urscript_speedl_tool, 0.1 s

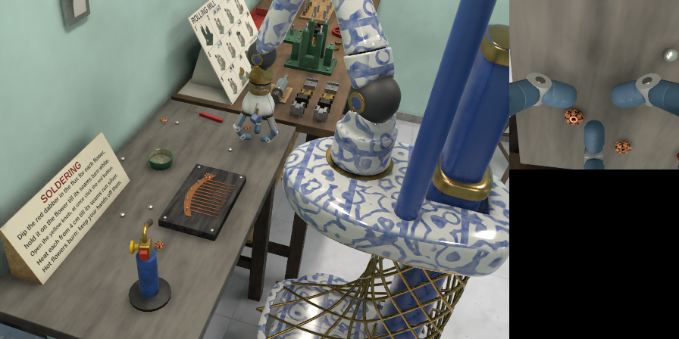R 54 785 1165, 1 100 -2, -80 1 60, 32, tips 0 -24 132, 21 12 133, -21 12 132. Base. Camera 821, 4 61 79, 100 -6 0

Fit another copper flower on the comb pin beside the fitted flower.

speedl(in_tool([-0.097, -0.001, 0.009, 0.00, 0.00, 0.00]), a=5)
rq_move(199)
set_thumb([0.000, 0.000, 0.000])
set_index([0.000, 0.000, 0.000])
set_middle([0.000, 0.000, 0.000])
set_base([0.000, 0.000, 0.00])
